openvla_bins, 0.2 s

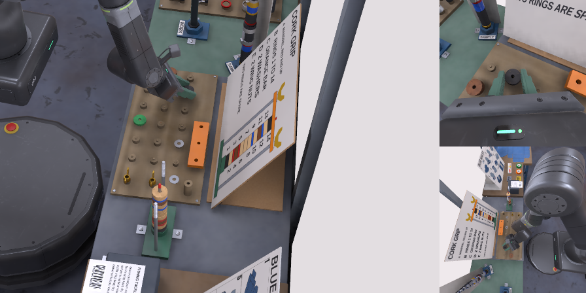R -83 -147 1844, 59 21 78, 44 73 -53, 31. Base. Camera 1402, 7 -61 -79

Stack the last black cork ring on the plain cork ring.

128 128 128 128 127 128 60 128 128 128
